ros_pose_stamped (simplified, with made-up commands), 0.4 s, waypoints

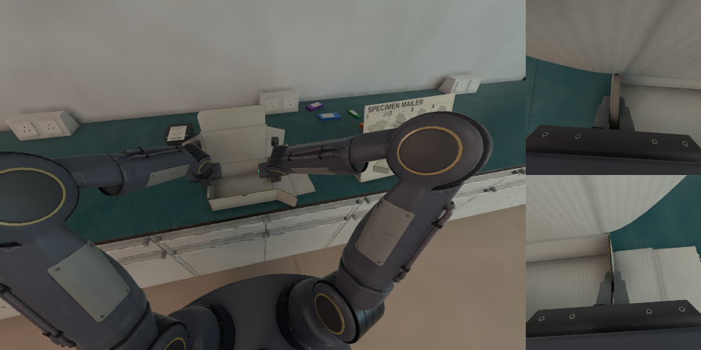R 509 -141 44, 54 -1 -84, -2 -100 0, 2. L 527 98 38, 42 -1 -91, -1 -100 1, 10. Base. Camera 49 -15 573, 65 -13 -75, -20 -98 0
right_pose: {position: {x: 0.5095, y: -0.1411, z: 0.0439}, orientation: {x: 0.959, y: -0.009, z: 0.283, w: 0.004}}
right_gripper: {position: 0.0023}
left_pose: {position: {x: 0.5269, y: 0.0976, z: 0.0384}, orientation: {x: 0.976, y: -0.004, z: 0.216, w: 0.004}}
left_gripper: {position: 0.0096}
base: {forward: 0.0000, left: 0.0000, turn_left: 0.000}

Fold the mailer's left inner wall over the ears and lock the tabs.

right_pose: {position: {x: 0.5101, y: -0.1413, z: 0.0432}, orientation: {x: 0.959, y: -0.010, z: 0.283, w: 0.005}}
right_gripper: {position: 0.0000}
left_pose: {position: {x: 0.5264, y: 0.0958, z: 0.0367}, orientation: {x: 0.976, y: -0.007, z: 0.215, w: 0.003}}
left_gripper: {position: 0.0046}
